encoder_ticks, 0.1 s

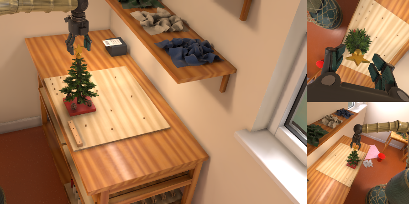R joints 151 -1 37 80 -17 -76 102, 729 98 1189, 0 0 -100, 90 44 0, 76. Torso joints 515. Camera 699 -1456 2084, 21 77 -61, 98 -18 12
3762,2032,2472,2954,1857,1180,3208,76,515

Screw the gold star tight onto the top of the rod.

3727,2073,2543,2954,1777,1161,2963,76,515
